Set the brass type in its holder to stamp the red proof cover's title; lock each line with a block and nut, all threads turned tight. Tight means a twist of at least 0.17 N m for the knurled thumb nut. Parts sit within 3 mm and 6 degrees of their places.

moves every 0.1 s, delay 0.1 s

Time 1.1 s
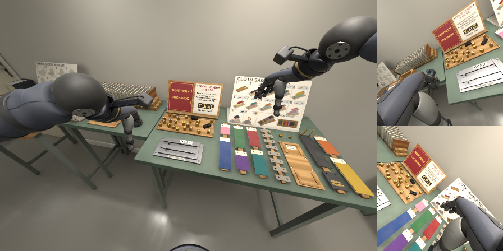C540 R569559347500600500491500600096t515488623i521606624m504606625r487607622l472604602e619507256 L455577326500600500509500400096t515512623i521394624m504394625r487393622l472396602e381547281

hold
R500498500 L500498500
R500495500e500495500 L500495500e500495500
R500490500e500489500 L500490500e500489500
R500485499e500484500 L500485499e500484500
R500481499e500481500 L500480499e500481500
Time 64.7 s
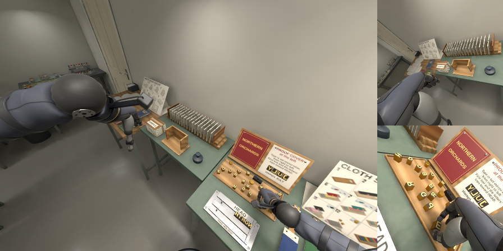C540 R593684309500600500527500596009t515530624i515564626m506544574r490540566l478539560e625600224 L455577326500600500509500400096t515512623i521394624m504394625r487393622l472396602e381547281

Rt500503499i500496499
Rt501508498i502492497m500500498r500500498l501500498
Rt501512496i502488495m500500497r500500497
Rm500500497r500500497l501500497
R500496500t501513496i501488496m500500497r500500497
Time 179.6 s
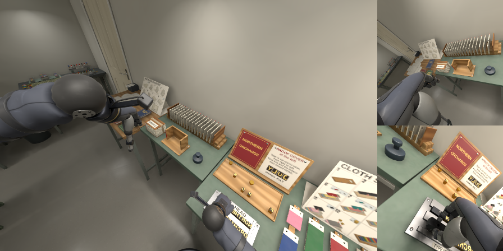C540 R536678301500600500569500572007t515532624i516561626m507545563r490542556l478541551e572637222 L455577326500600500509500400096t515512623i521394624m504394625r487393622l472396602e381548281

R500504500
R500505500
R500505500
R500505499t503513496
R500505499
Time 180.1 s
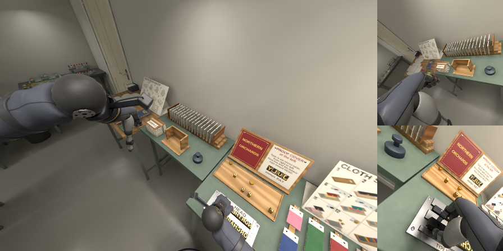C540 R536681302500600500569500572007t515532624i516561626m507545563r490542556l478541551e572637222 L455577326500600500509500400096t515512623i521394624m504394625r487393622l472396602e381548281

R500504500
R501502501
R501503501
hold
R500504500
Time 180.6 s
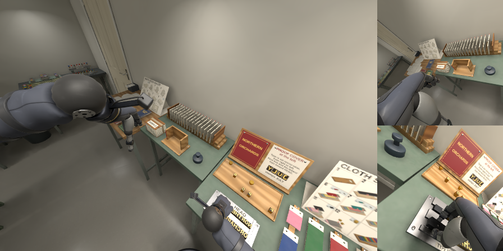C540 R536682302500600500569500572007t516531624i516560625m507545563r490542556l478541551e572637222 L455577326500600500509500400096t515512623i521394624m504394625r487393622l472396602e381548281

hold
hold
R501500501
hold
hold
hold
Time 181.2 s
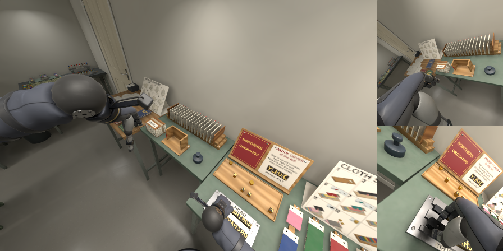C540 R536682302500600500569500572007t516531624i516560625m507545563r490542556l478541551e572637222 L455577326500600500509500400096t515512623i521394624m504394625r487393622l472396602e381548281

hold
hold
R501502501t501514496i502488496
hold
R501503501
R501504501
R501504500
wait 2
R501501501
R501499501
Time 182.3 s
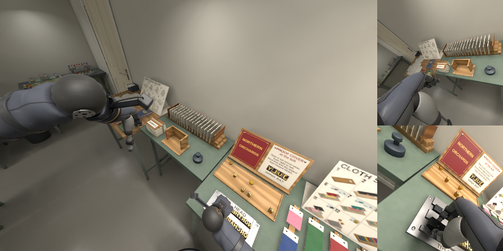C540 R536682302500600501569500572007t516531624i516560625m507545563r490542556l478541551e572637222 L455577326500600500509500400096t515512623i521394624m504394625r487393622l472396602e381548281

R501498501
R500498501
R500498500
hold
Rt500515495
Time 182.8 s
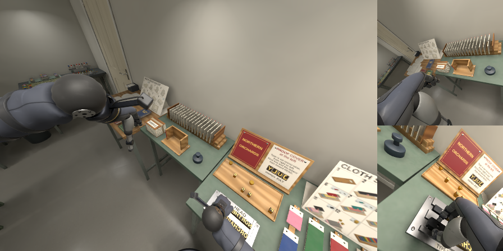C540 R536682302500600500569500572007t516530624i516560625m507545563r490542556l478541551e572637222 L455577326500600500509500400096t515512623i521394624m504394625r487393622l472396602e381547281

hold
hold
R500501501500499500500
R500502502500498500500
R501502502t502514496
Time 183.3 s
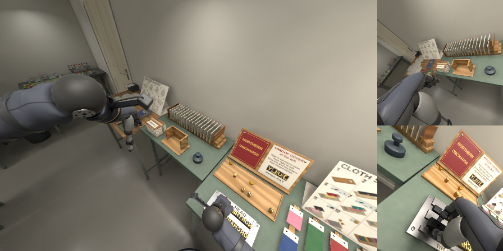C540 R536682302500600500569500572007t515531624i516560625m507545563r490542556l478541551e572637222 L455577326500600500509500400096t515512623i521394624m504394625r487393622l472396602e381548281

R501502502
R500502501
R499502500
R500503500
R500504501
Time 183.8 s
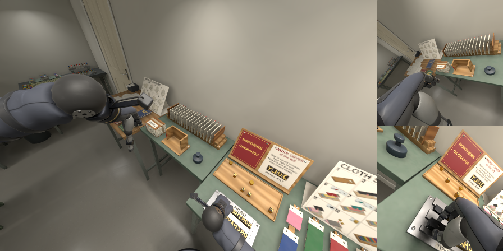C540 R536682302500600500568500573007t515530624i516560625m507545563r490542556l478541551e572637223 L455577326500600500509500400096t515512623i521394624m504394625r487393622l472396602e381548281

R500504501t503515496i501489497
R500500500
hold
hold
hold
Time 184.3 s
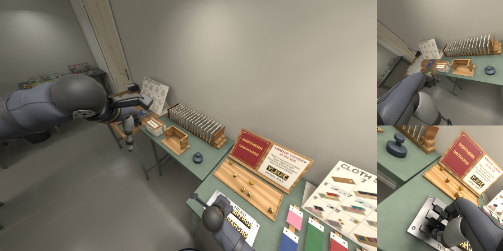C540 R536682302500600500568500573007t515531624i515560625m507545562r490542556l478541551e572637222 L455577326500600500509500400096t515512623i521394624m504394625r487393622l472396602e381548281

hold
hold
R499501500
R499502500
R499502500
R499503500
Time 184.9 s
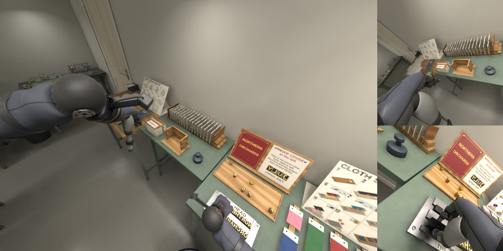C540 R536682302500600500568500573007t515531624i515561626m507545562r490542556l478541551e572637222 L455577326500600500509500400096t515512623i521394624m504394625r487393622l472396602e381548281

R499504501
R500504501499500500500
R500503501
hold
hold
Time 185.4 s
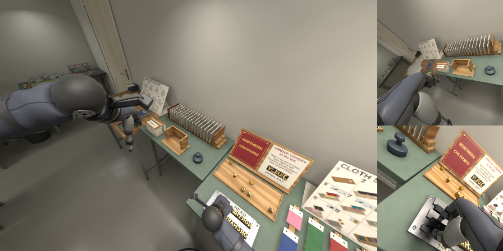C540 R536683302500600500568500573007t515531624i515561626m507545562r490542556l478541551e572637223 L455577326500600500509500400096t515512623i521394624m504394625r487393622l472396602e381548281

R500500501
hold
hold
hold
R500500500
hold
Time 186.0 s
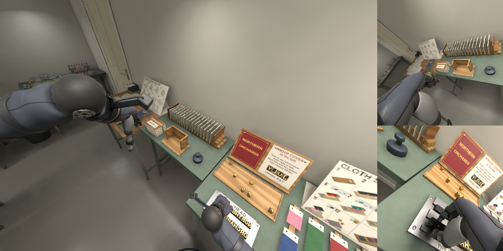C540 R536683302500600500568500573007t515531624i515561626m507545562r490542556l478541551e572637222 L455577326500600500509500400096t515512623i521394624m504394625r487393622l472396602e381548281

Rt503516495
hold
R500500500
hold
hold
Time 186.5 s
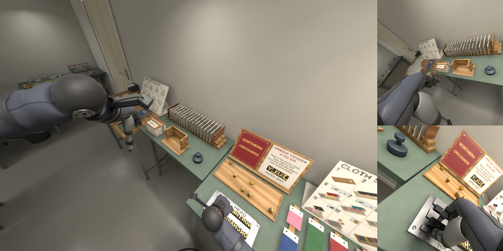C540 R536682302500600500568500573007t515531624i515561626m507545562r490542556l478541551e572637222 L455577326500600500509500400096t515512623i521394624m504394625r487393622l472396602e381548281

hold
Rt502512497i501490497
R500502501t501504499i501496499
R500503501t500499500i500501500
R500503501t500498500i500502500
Rt500498500i499503500
Rt500497500i499505500
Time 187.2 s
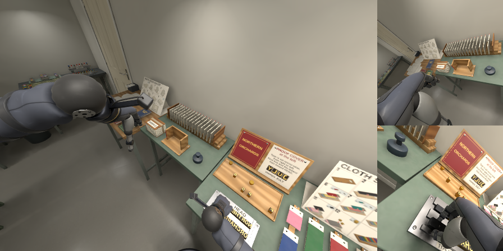C540 R536683302500600500568500573010t515529624i515562626m507545562r490542556l478541551e572637222 L455577326500600500509500400096t515512623i521394624m504394625r487393622l472396602e381548281

Rt500496500i499507500m500500502r500499504l501498502
Rt500497500i499507500m500499507l501498505
Rt501500500i500506500m500499505r501497504l501498505
Rt500501500m499499507r500499505
Rm499500505r500500504l500500502
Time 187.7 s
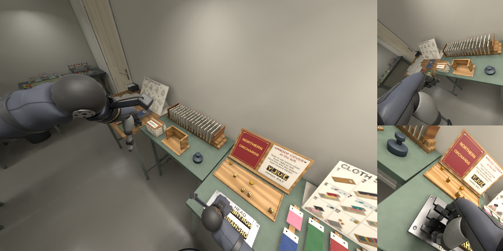C540 R536683302500600500568500573016t515525624i515568625m507543568r490541560l479539555e572637222 L455577326500600500509500400096t515512623i521394624m504394625r487393622l472396602e381548281

Rm500500505r500501503l500500502
Rr500500502
R500500500i500500501r500500502l500500502
R500499500
R500495500i500499500
